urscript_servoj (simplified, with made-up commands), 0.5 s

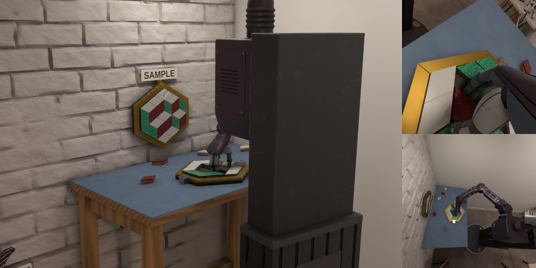R joints 81 48 -111 85 109 -53 -74, 471 -202 32, 6 -25 -97, -17 95 -26, 43, tips 12 11 105, 20 66 105, 6 66 106, -8 35 50, -18 34 45. Torso joints 729. Base. Camera -828 720 494, 82 -53 -21, -54 -84 0
servoj([1.4088, 0.8293, -1.9320, 1.4843, 1.9063, -0.9186, -1.2842])
rq_move(119)
set_thumb([0.012, 0.011, 0.105])
set_index([0.020, 0.066, 0.105])
set_middle([0.006, 0.066, 0.106])
set_ring([-0.008, 0.035, 0.050])
set_little([-0.018, 0.034, 0.045])
set_torso([0.729])
set_base([0.000, 0.000, 0.0000])

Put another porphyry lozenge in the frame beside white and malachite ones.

servoj([1.3995, 0.8429, -1.9195, 1.4592, 1.9213, -0.9336, -1.3255])
rq_move(103)
set_thumb([0.012, 0.009, 0.105])
set_index([0.020, 0.069, 0.105])
set_middle([0.006, 0.071, 0.106])
set_ring([-0.008, 0.034, 0.055])
set_little([-0.018, 0.033, 0.049])
set_base([0.000, 0.000, 0.0002])
